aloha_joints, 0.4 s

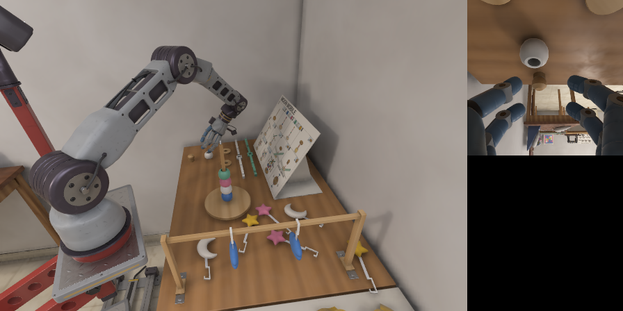R joints -28 59 72 28 80 123, 749 380 837, -61 20 -77, -31 -95 0, 52, tips 18 -34 147, 18 34 146, -18 34 147, -18 -34 147. Torso joints 387. Base. Camera 457 -575 1382, 35 77 -53, 89 -45 -8
[-0.496, 1.036, 1.254, 0.487, 1.392, 2.153, 0.41, 0.018, -0.034, 0.147, 0.018, 0.034, 0.146, -0.018, 0.034, 0.147, -0.018, -0.034, 0.147, 0.387, 0.000, 0.000, 0.000]

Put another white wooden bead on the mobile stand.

[-0.504, 1.067, 1.254, 0.542, 1.335, 2.188, 0.41, 0.018, -0.034, 0.147, 0.018, 0.034, 0.146, -0.018, 0.034, 0.147, -0.018, -0.034, 0.147, 0.387, 0.000, 0.000, 0.000]
